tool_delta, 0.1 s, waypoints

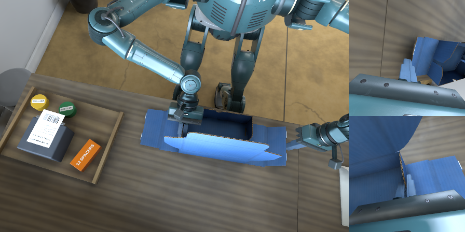R 42 806 228, -11 76 -64, -99 0 17, 2. L 405 784 193, -41 91 -3, -90 -40 19, 0. Base. Camera 828, 2 93 36, 100 -2 0

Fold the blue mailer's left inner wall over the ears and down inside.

R491501509499501500498 L500505505497499501500 B500500500
